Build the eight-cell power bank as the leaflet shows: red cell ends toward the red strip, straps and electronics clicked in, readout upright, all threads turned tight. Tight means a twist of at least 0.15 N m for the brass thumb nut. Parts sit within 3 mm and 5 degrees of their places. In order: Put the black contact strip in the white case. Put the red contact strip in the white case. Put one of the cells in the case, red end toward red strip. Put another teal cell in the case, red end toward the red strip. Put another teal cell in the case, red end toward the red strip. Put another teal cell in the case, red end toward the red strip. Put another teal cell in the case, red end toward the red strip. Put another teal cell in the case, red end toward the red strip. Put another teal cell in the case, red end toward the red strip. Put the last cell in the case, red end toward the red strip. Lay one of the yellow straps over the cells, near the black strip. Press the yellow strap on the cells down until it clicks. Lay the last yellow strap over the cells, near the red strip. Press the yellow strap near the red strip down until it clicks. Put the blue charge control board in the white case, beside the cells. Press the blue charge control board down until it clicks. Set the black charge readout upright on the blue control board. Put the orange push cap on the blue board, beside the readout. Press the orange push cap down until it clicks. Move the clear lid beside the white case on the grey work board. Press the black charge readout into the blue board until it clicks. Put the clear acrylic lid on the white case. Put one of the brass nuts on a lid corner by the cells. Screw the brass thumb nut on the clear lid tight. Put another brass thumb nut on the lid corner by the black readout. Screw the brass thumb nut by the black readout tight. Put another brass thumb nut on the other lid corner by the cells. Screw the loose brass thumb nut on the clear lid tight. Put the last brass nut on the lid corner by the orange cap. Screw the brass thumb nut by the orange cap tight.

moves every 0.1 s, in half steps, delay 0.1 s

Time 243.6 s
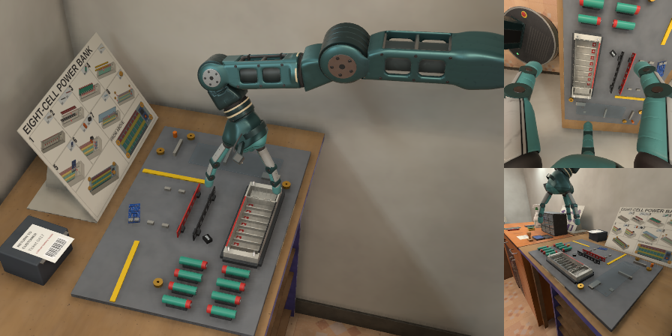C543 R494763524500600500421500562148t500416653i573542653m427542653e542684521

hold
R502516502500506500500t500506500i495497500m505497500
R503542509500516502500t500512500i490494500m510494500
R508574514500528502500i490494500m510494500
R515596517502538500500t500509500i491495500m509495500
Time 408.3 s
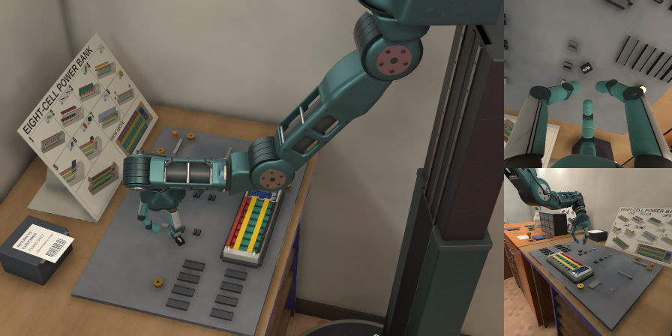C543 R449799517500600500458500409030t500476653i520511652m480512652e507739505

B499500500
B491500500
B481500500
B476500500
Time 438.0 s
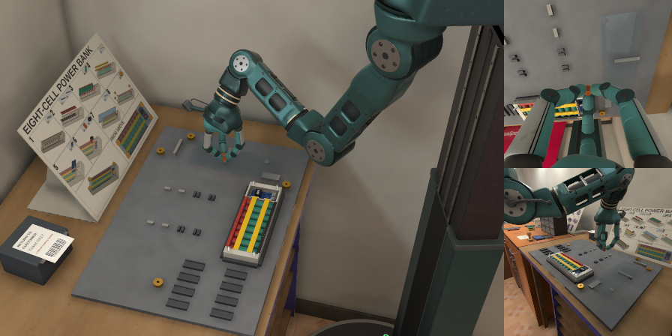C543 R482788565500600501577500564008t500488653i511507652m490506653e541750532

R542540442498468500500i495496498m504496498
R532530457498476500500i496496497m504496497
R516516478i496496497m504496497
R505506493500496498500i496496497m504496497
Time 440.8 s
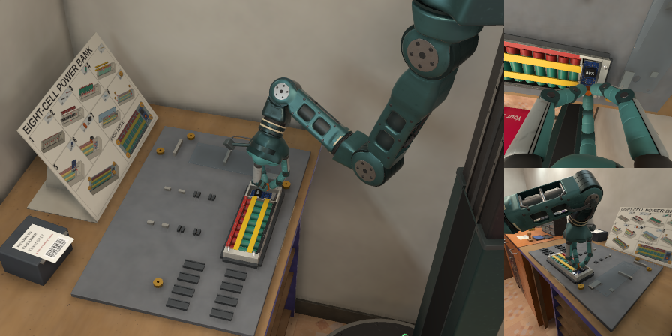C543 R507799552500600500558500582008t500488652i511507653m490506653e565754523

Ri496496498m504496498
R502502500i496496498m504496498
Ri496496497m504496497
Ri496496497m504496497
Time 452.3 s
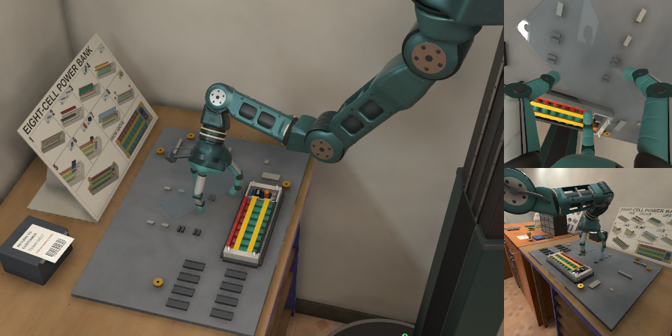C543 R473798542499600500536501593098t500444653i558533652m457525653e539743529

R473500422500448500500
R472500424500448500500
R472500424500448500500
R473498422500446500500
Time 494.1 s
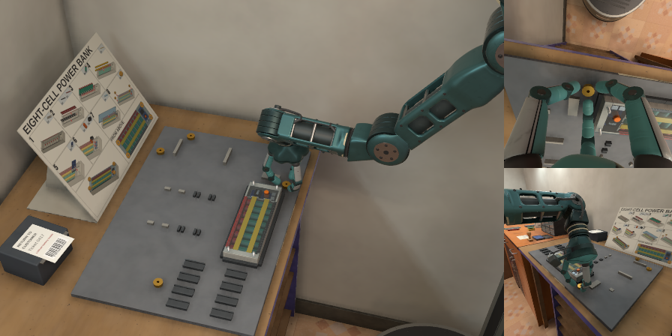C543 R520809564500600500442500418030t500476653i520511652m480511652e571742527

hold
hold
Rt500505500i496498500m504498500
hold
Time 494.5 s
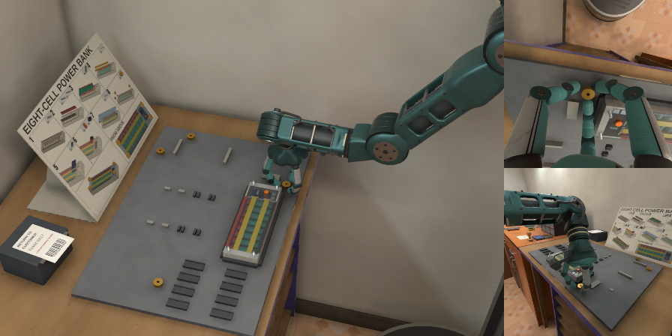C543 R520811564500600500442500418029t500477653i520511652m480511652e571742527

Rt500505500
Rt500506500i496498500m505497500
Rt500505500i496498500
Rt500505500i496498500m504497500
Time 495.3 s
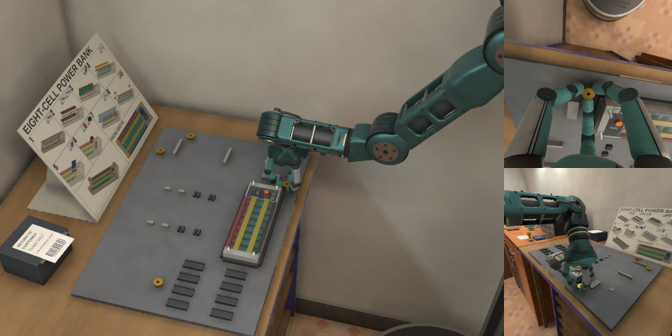C543 R520811564500600500442500418017t500484652i515509652m486508652e571742527

R500488500
R500468500
R494448487500488500500
R490438466500468500500i487492492
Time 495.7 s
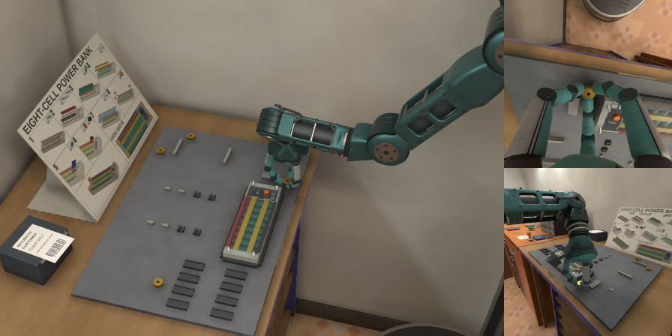C543 R520806564500600500443500418016t500484652i515508652m486508652e571743527

R482450440500444500500
R475474419500424500500
R471494406500412500500
R470500402500406500500
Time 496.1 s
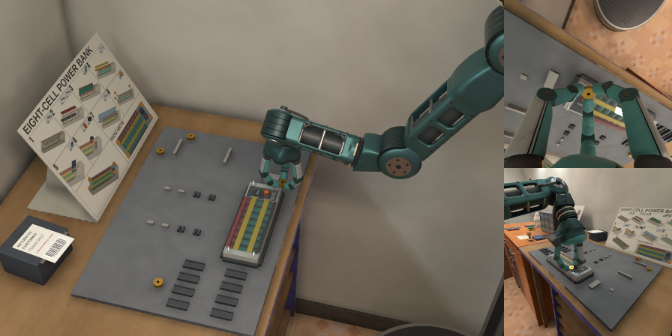C543 R516798550500600500483500401016t500484652i515508652m486508652e576746521

R472500404498406500500
R471500406498408500500
R471500406498410500500
R470500404498408502500
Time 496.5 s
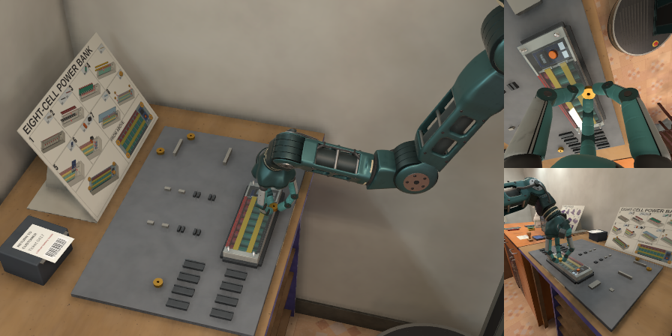C543 R510798530501600500549500413016t500484652i515508652m486508652e582750513

R472500404498408502500
R471500406500410502500
R474500414500418502500
R477500429498430500500
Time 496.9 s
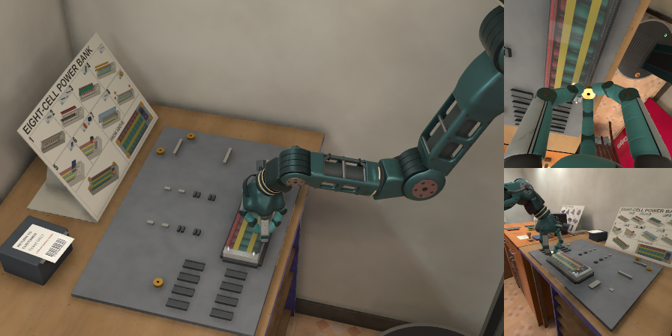C543 R504798510500600501592500461016t500484652i515508652m486508652e585751509

R483500455498454500500
R491500480498478500500
Rm513494493
hold
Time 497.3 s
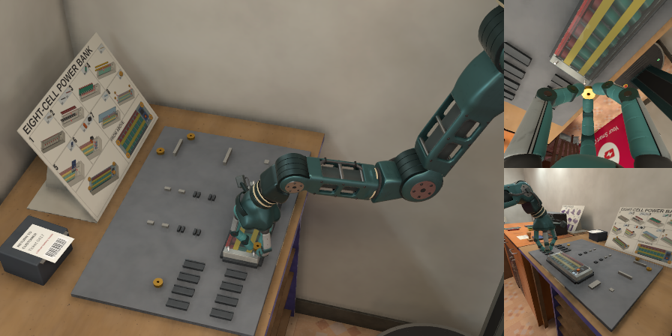C543 R501798502501600501599500488016t500484652i515508652m486508652e583750508

R502500500
B502500500
B506500500
B509500500
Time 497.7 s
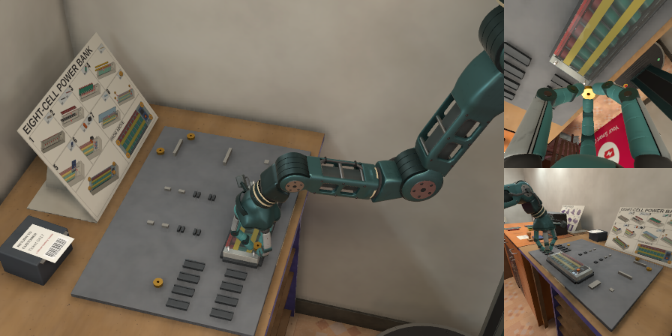C543 R501798502500600500599500488016t500484652i515508652m486508652e583750508

Rm513494493
Rm513494493
Rm513494493
Rm513494493
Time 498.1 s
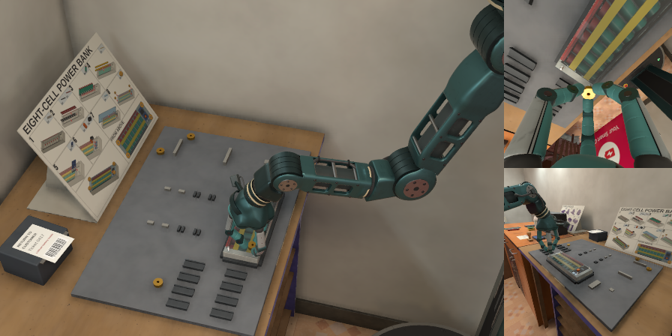C543 R498798503501600500599499488016t500484652i515508652m486508652e581750508

Rm513494493
Rm513494493
Rm513494493
Rm513494493
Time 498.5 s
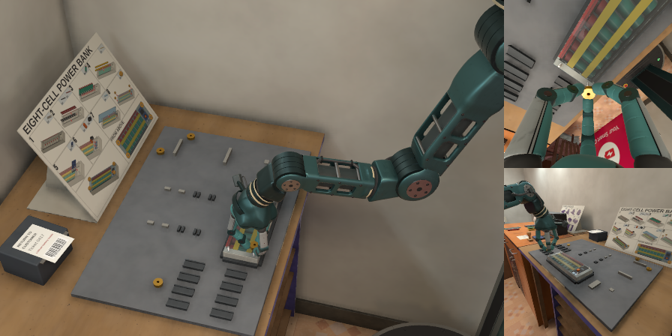C543 R499798502500600500599500488016t500484652i515508652m486508652e581750508

Rm513494493
Rm513494493
Rm513494493
R500502500m513494493
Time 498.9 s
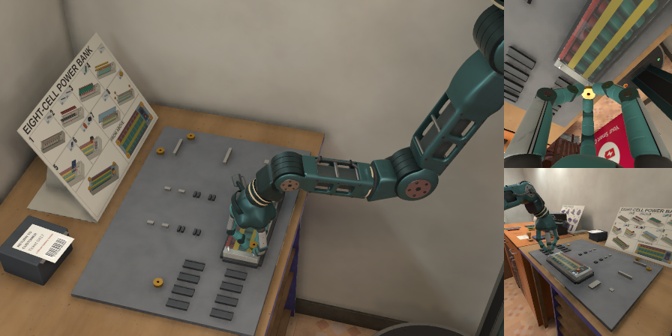C543 R499798503500600500599500488016t500484652i515508652m486508652e581750508

R500508500m513495493
R500510500m513495493
R500506500m513495493
Rm513495493
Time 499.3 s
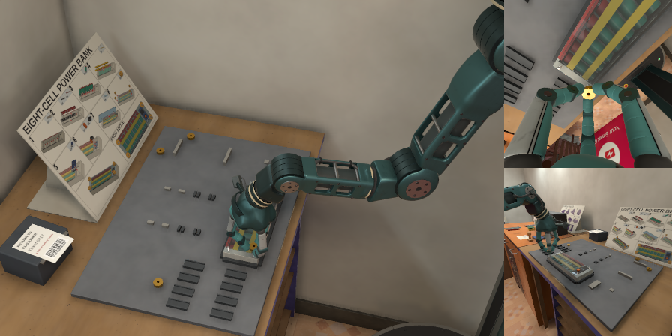C543 R499799503501600500599499488016t500484652i515508652m486508652e581750508

Rm513495493
Rm513495493
Rm513495493
Rm513495493
Rm513495493
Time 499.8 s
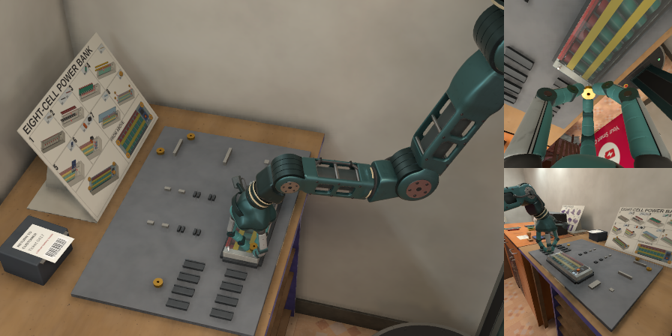C543 R499799503501600500599500488016t500484652i515508652m486508652e581750508

R500500500t500509496m513495494
R500504500m513495494
R498510500m513495494
R498512500m513495493
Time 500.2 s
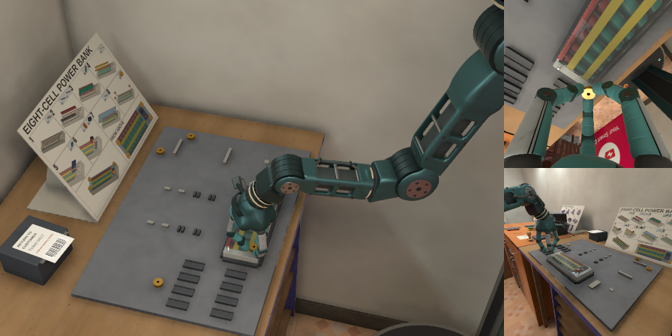C543 R499800503500600500599500488016t500484652i514508652m486508652e581750508

R500510500m514495493
R500506500m514495493
Rm513495494
Rm513495494
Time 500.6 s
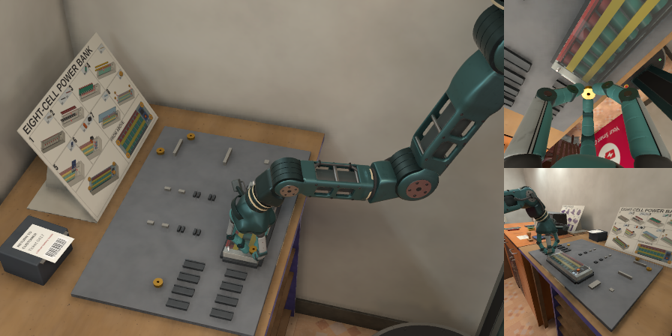C543 R498802503501600500599499488016t500484652i515508652m486508652e581750508

Ri486492492m513495493
Rm514495493
R500500500m514495493
R500502500500504500500m513495493
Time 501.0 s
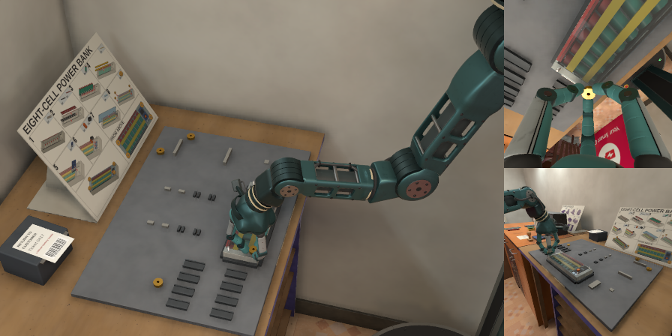C543 R498802503501600500599499488016t500484652i514508652m486508652e581750508

R500504500500510500500m513496494
R500504500500518500500m513496493
R502504500500546500500m514496493
R502502500500582500500m514496493
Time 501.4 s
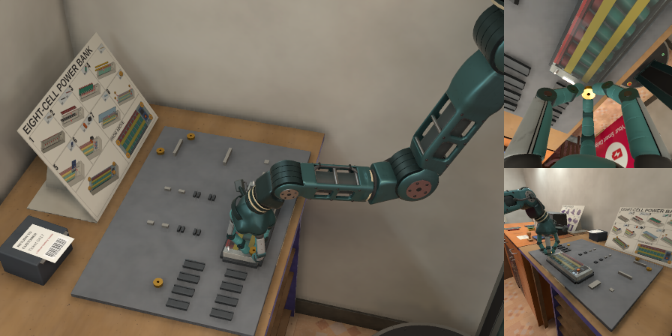C543 R498803503501600500597499477016t500484652i514508652m486508652e581750508

R502502500500608500500m514496494
R500502500500620500500m514496494
R500500500502624498500m514496494
R500500500502624498500i487493493m514496494
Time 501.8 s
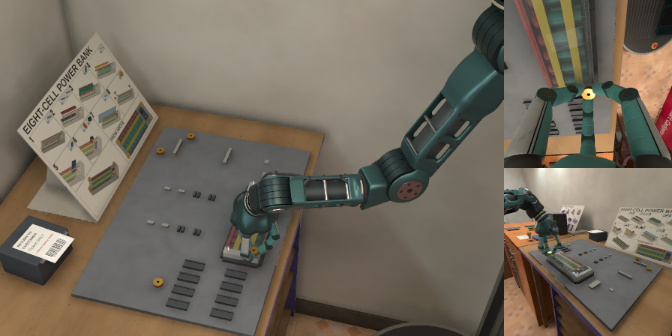C543 R499803503500600499554499416016t500484652i514508652m486508652e574746504

R500500498500622500500m514496493
R500500498500622500500m514496494
R500500498500622500500m514496493
R500500498500622498500i486493493m513496494
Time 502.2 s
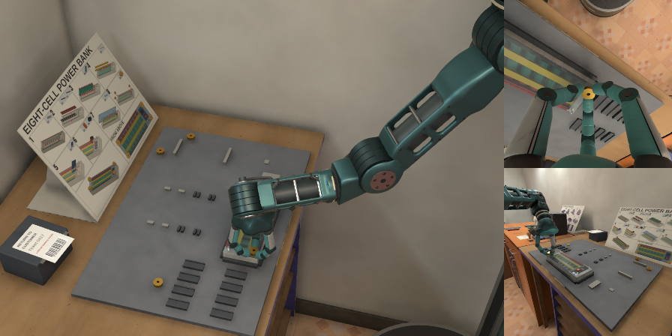C543 R499803503500600500469500405016t500484652i514508652m486508652e559736500

R500500498500624498500m514496494
R500500498500624500500m514496493
R500500498500622500500m514496493e440420530
R498500498500624500500m514496493
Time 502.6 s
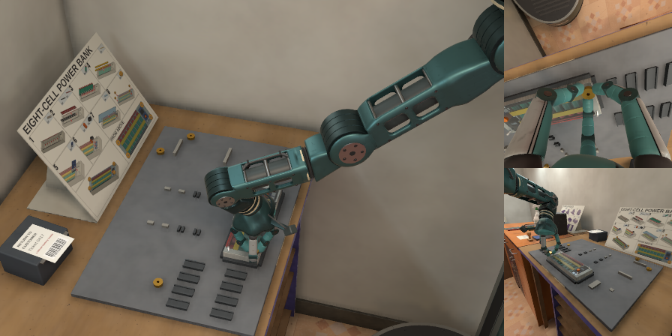C543 R499803503500600501407500464016t500484652i514508652m486508652e544720503

R498500498498624500500m514496493
R498500498498622502500m514496493
R498500498500622502500m514496494
R498500500500622502500m514496493
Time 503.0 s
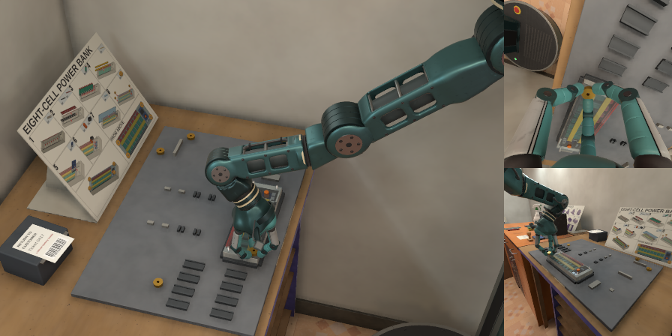C543 R499803503500600501413500550016t500484652i514508652m486508652e544722511

R498500500500624502500m514496493
R498502500500624502500m514495493
R498500500500624502500m514495493
R498500500500624500500i487493493m514495493
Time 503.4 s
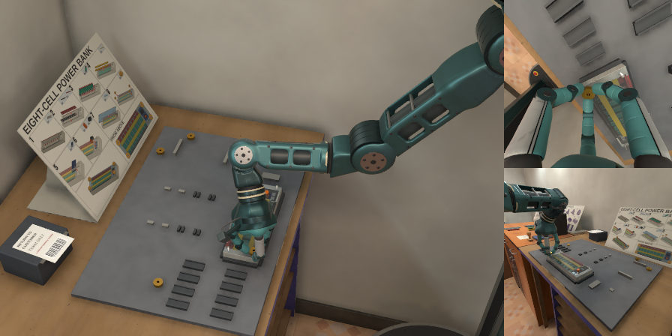C543 R499803502500600501484499599016t500484652i514508652m486508652e559737515

R498500502500622500500m514495493
R498502502500622502500m514495493
R500500502500620502500m514495493
R500500502500616502500m514495493
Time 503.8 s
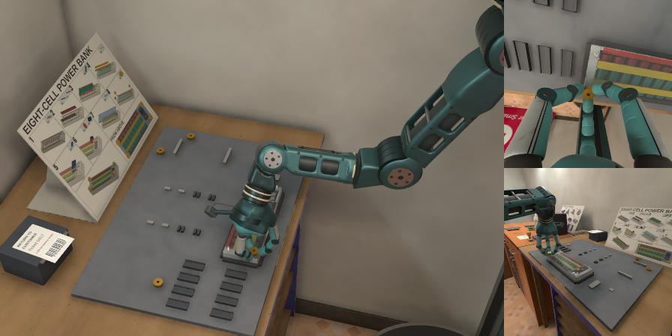C543 R499803502501600500566499575016t500484652i514508652m486508652e574747514

R498500500500596502500m514495493
R498500500502554502500m514495493
Rm514495493
R498500500500502500500m514495493
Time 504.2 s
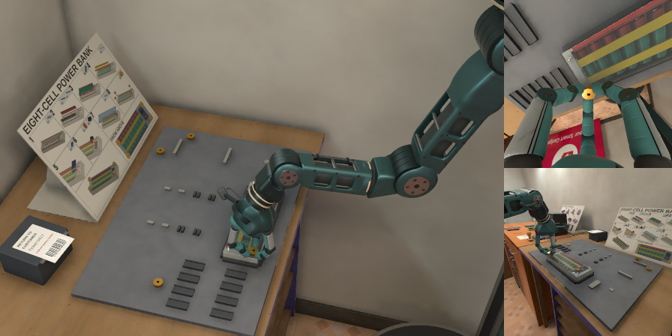C543 R498803502500600500596500529016t500484652i514508652m486508652e581750511

Rm514495493
R500500502500496500500t500506497i492496496m509497496
R500500500500484498500t500501499i498499499m502499499
R500500500500462498500t500499500i501500500m499500500
R500500502500424498500t500498500i501501500m499501500
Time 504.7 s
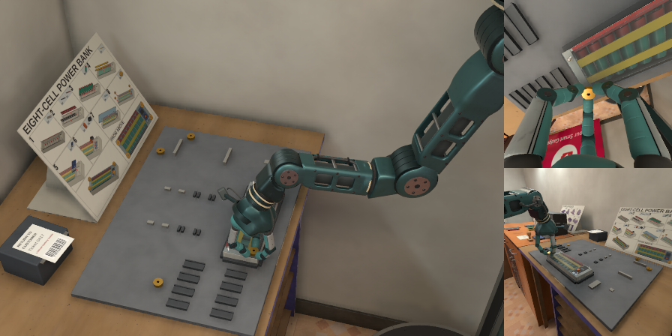C543 R499803502500600500594500533017t500484652i515509652m485508652e581750511

R502500502498396498500t500498500i501501500m498501500
R500498500498382500500t500498500i502501500m498501500
R500500500498376500500t500497500i502501500m498501500
R498500500498376500500
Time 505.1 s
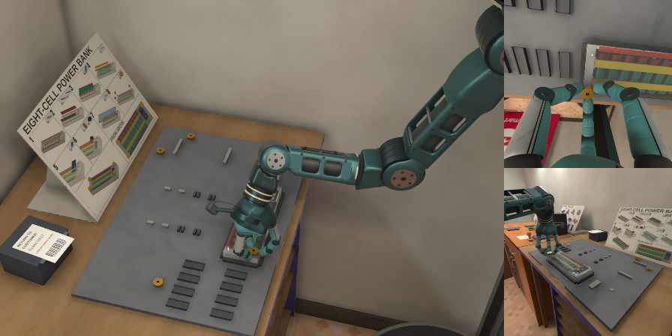C543 R499803503500600501555499584022t500481653i516510652m483510652e574747514

R498498500498376500500t500498500
R498498500498378500500
R500500498500378500500t500499500i501501500
R500500498500376500500m499500500
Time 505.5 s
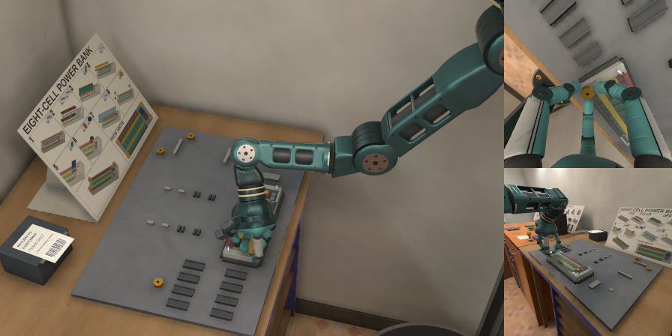C543 R498803503500600500469500595025t500479653i518510652m482510652e559737516

R500498498500376498500
R500498498500378498500
R500500498500382500500e433410462
R502500498498396500500e455426464
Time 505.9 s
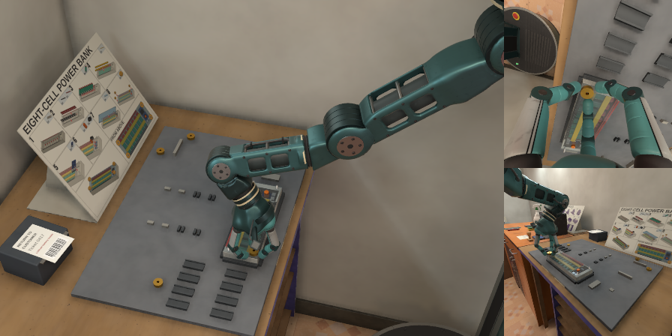C543 R498803503500600500407500536027t500478653i519511652m481511652e544721511

R502498498500410498500e491478468
R504500501500412498500
R502500500500398500500
R502500498500386500500
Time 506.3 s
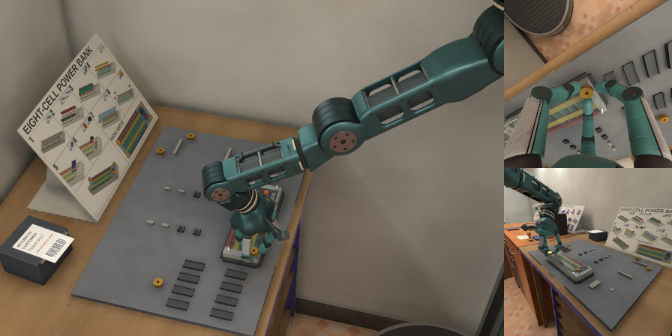C543 R498803503500600500406500467027t500478653i519511652m481511653e541716504

R504502499502380500500
R502502498500378500500
R502502500500378500500
R502500500500376500500
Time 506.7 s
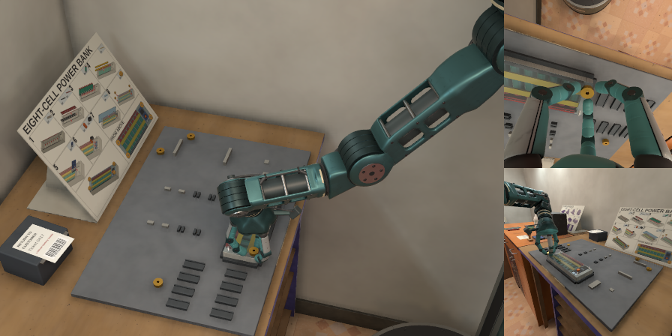C543 R498803502500600499462499408027t500478653i519511652m481511653e555733500

R504500503500376502500
R502500502500376502500
R502500500500378502500
R502500500500380500500
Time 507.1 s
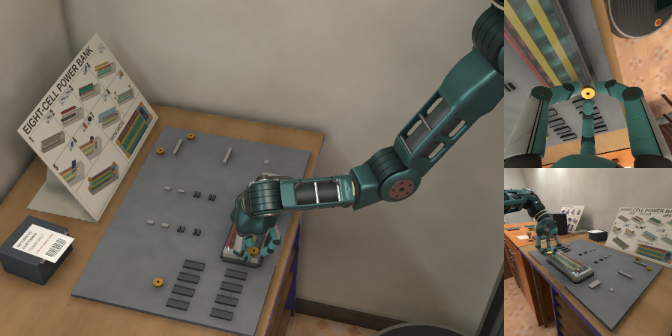C543 R499803502501600499548499412027t500478653i519511652m481511653e571745503

R500500502500384500500
R498500502500392502500
R498500502499432504500
hold
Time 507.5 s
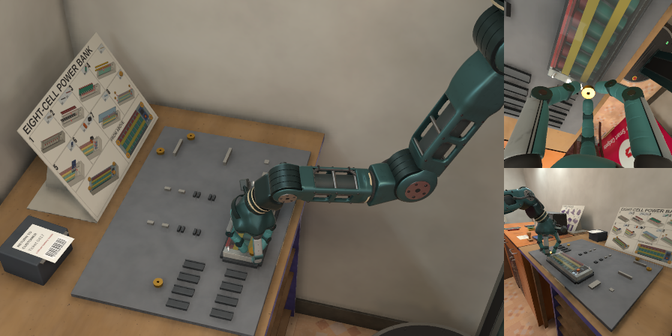C543 R499803502501600500597499476027t500478653i519511652m481511653e580750508

R502500500500496500500
hold
hold
R500500502500502500500t500503500i498499500m503499500
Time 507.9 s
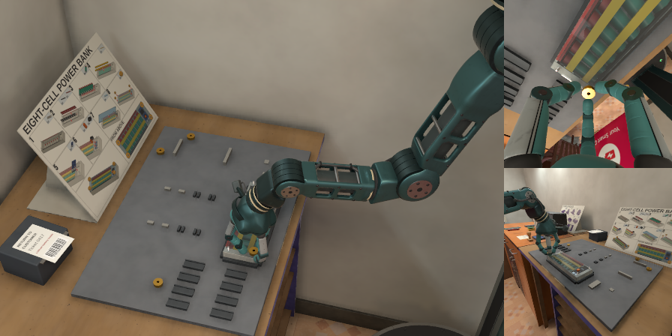C543 R499803502500600500599500488027t500478653i519511652m481511653e581750508

R500500502500506500500t500505500i493496500m504497500
R500500500500514500500t500505500i492495500
R500500498500526500500t500505500i496498500m505497500
R500500498500560498500t500505500i500500499m500500499
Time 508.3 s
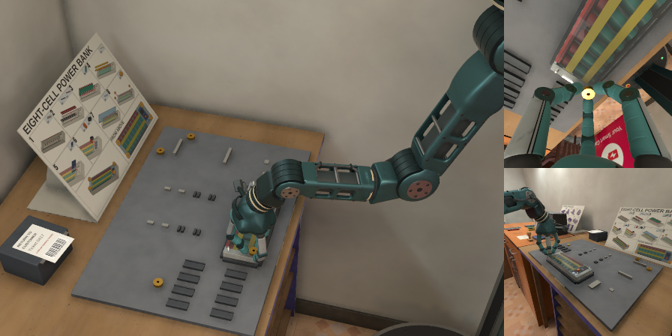C543 R499803503500600500599500483020t500482653i515509653m484509653e581750508

R500500498500594498500t500503499i495497498m504498498
R500502500500616498500t500506496i490494495m508495495
R500502500502622500500t500510495i485491493m512493494
R500500500502624500500t500511494i484491491m513493493
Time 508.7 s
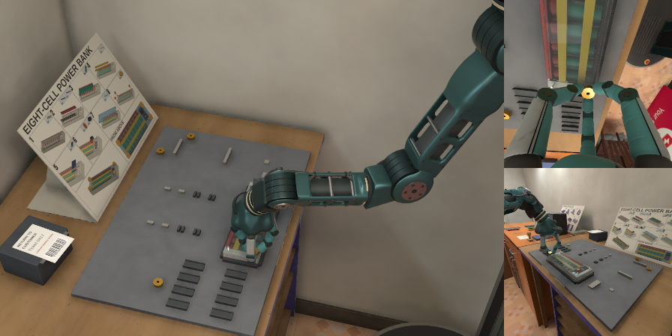C543 R499803502501600499573499431017t500483653i515508653m485508652e576748504

R500500500500624500500
R500500498500622500500m512493494
R500498498500624498500i485491492
R498498498500622498500
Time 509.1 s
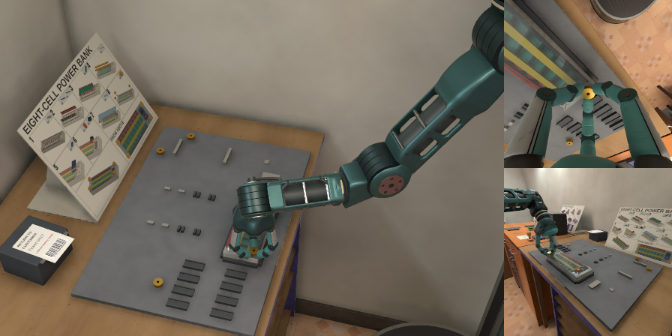C543 R499803503500600499492499400016t500484652i514508653m486508652e561738500

R498498500500624498500
R500498498500622500500
R500498498500622500500e433412527
R500498500500622500500e446424533
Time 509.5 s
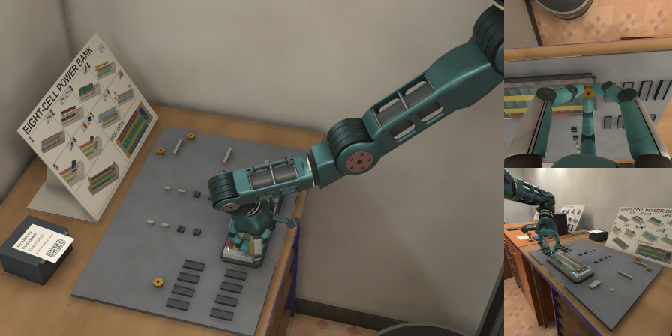C543 R499803503500600500418500443016t500484652i514508653m486508652e546723502

R498498500500626500500e485484540
R498500500500624500500
R498498500500624502500
R498498500500622502500
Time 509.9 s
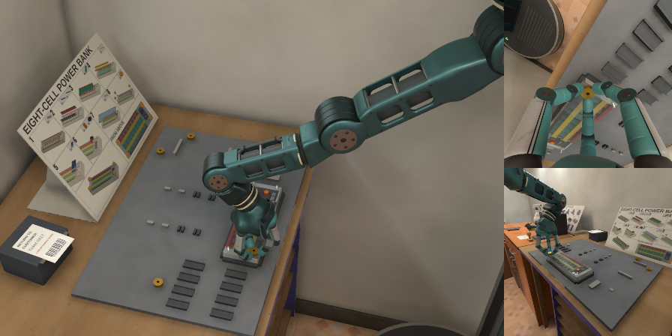C543 R499803503501600501404500528016t500483652i514508653m486508652e542719510

R498500500498622502500
R498500500498622502500t500511495i486490492
R498500500500624502500i486490492
R498500500500624500500i486490492
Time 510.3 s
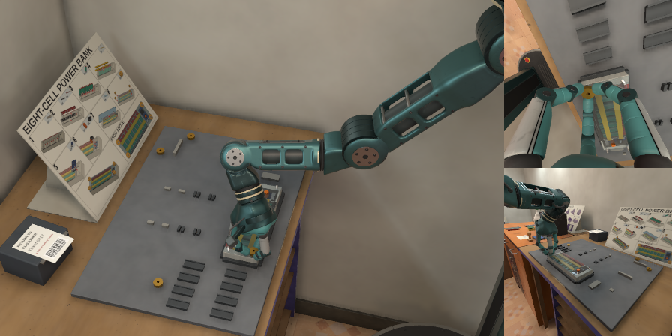C543 R499803503500600500460500592016t500484652i514508653m486508652e557735515

R498498500500622500500i486490492
R500500500500622500500i486490492
R500500500500622502500i486490492
R500500500502620502500i486490492
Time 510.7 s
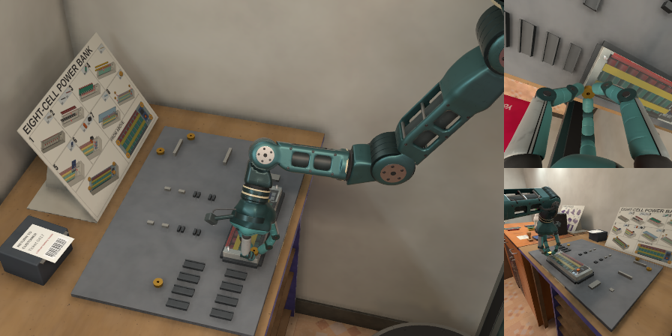C543 R499803502501600500546499589016t500484652i514508653m486508652e572746515

R500498500502614502500i486490492
R498498500500580502500i486490492
R498498500500536502500i486490492
Rt500509496i487490493m510494495
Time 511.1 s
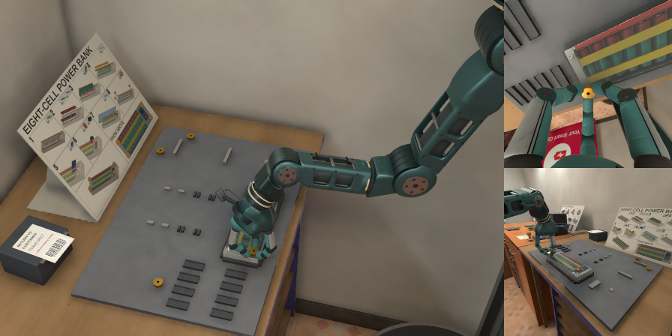C543 R499803502500600500594500533016t500484652i514508653m486508652e581750511

R500498500500500500500t500510495i486489491m512493494
Ri487490492m511494494
R500498500500492500500t500504498i494495497m505497498
R500498502500478500500t500499500i501500500m499500500
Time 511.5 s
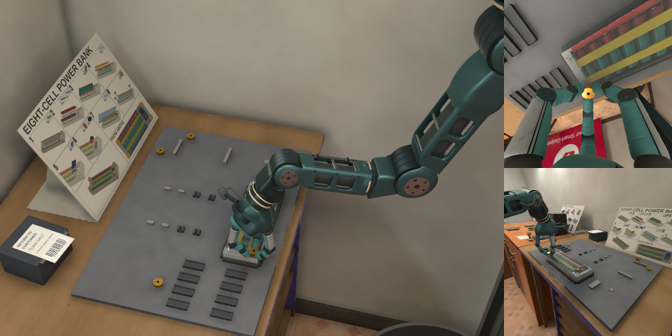C543 R499803502500600500596500529016t500484652i514508653m486508652e581750511

R500500502500448500500
R500500502500412498500t500498500i501501500m499501500
R500502500500388498500t500498500i502501500m499501500
R498500500498378500500t500496500i503502500m497502500
